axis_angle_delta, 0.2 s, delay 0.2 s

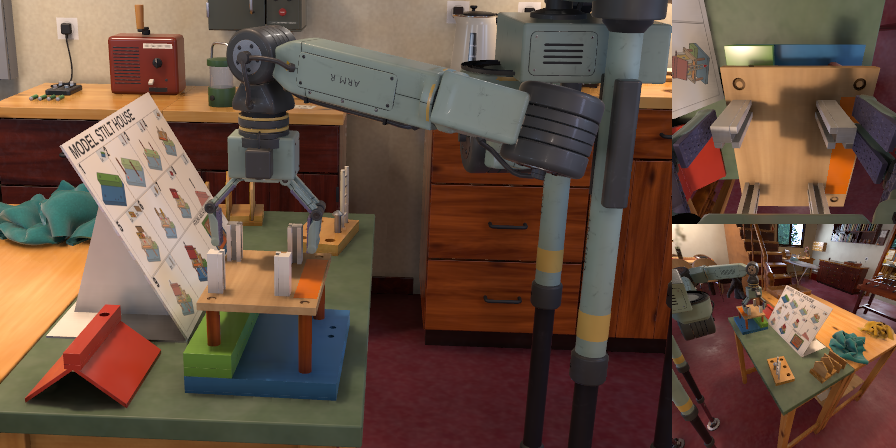R 567 208 133, 0 0 -100, -100 10 0, 114. Base. Camera 485 1316 510, -1 -95 -30, -100 1 1

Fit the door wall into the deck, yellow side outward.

position: 1.0 -2.8 6.2; rotation: 0.06 -0.44 0.90 0.3
base: 0.0 0.0 0.0
